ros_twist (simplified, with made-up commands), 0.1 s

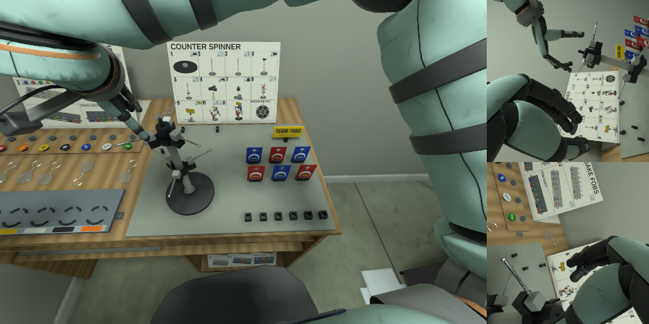R 409 126 322, 10 -20 -97, 93 36 2, 72, tips 12 -6 104, 17 85 105, 4 72 105. L 332 366 311, 56 -20 -80, -30 85 -43, 14, tips 12 -26 105, 20 -53 106, 6 -53 105. Base. Head -10 48. Camera 109 -11 552, 60 -12 -79, -18 -98 2

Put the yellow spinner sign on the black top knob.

right_twist: {linear: {x: 0.000, y: 0.000, z: 0.000}, angular: {x: 0.00, y: 0.00, z: 0.00}}
right_gripper: {position: 0.081}
right_thumb: {thumb_x: 0.000, thumb_y: 0.000, thumb_z: 0.000}
right_index: {index_x: 0.000, index_y: 0.000, index_z: 0.000}
right_middle: {middle_x: 0.009, middle_y: 0.010, middle_z: -0.002}
left_twist: {linear: {x: 0.000, y: 0.000, z: 0.000}, angular: {x: 0.00, y: 0.00, z: 0.00}}
left_gripper: {position: 0.015}
left_thumb: {thumb_x: 0.000, thumb_y: 0.000, thumb_z: 0.000}
left_index: {index_x: 0.000, index_y: 0.000, index_z: 0.000}
left_middle: {middle_x: 0.000, middle_y: 0.000, middle_z: 0.000}
cmd_vel: {linear: {x: 0.000, y: 0.000}, angular: {z: 0.00}}
head: {pan: 0.00, tilt: 0.00}
